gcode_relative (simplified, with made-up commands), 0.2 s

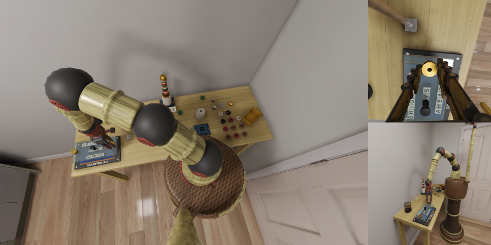R 581 187 98, -1 0 -100, -84 54 1, 33. Camera 19 147 1070, 26 -34 -90, -79 -62 1

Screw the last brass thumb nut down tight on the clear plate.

G91 G1 X0.3 Y0.0 Z-3.5 A0.0 B0.0 C-11.0 S25.5
